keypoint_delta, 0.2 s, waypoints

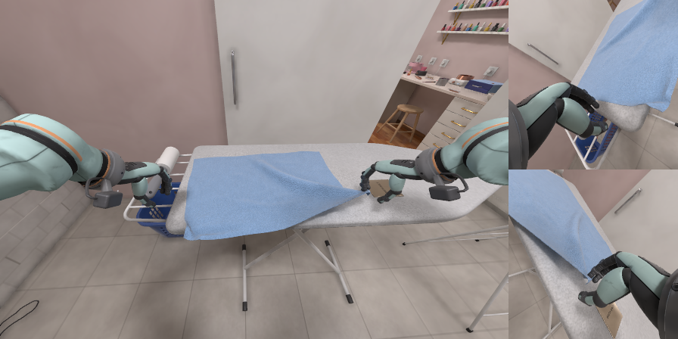R 291 299 277, 0 100 0, -40 0 92, 28, tips 13 19 104, 17 59 105, 3 60 105. L -210 295 253, 0 100 0, -34 0 -94, 27, tips 13 -19 104, 18 -59 105, 4 -59 105. Camera 1248, 1 64 77, 100 -2 0

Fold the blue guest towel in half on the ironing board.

R500508490503499497498499504t500500500i501500500m500500500 L502500516506499506495499499t500500500i500500500m500500500
